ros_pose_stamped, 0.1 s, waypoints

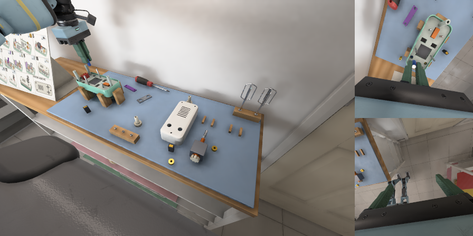R 417 -350 297, -1 0 -100, 0 -100 0, 110. L 532 606 172, 0 -1 -100, -97 -23 0, 11. Base. Head 25 48. Camera 186 33 427, 61 28 -74, 42 -91 0
right_pose: {position: {x: 0.4172, y: -0.3498, z: 0.2973}, orientation: {x: -1.000, y: 0.000, z: 0.003, w: 0.002}}
right_gripper: {position: 0.1100}
left_pose: {position: {x: 0.5322, y: 0.6055, z: 0.1722}, orientation: {x: 0.784, y: -0.621, z: 0.003, w: 0.004}}
left_gripper: {position: 0.0108}
base: {forward: 0.0000, left: 0.0000, turn_left: 0.000}
head: {pan: 0.437, tilt: 0.838}

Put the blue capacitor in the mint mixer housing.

right_pose: {position: {x: 0.4167, y: -0.3499, z: 0.2976}, orientation: {x: -1.000, y: 0.000, z: 0.000, w: 0.000}}
left_pose: {position: {x: 0.5363, y: 0.6135, z: 0.1582}, orientation: {x: 0.776, y: -0.631, z: 0.001, w: 0.001}}
left_gripper: {position: 0.0091}
base: {forward: 0.0000, left: -0.0004, turn_left: 0.000}
head: {pan: 0.434, tilt: 0.838}
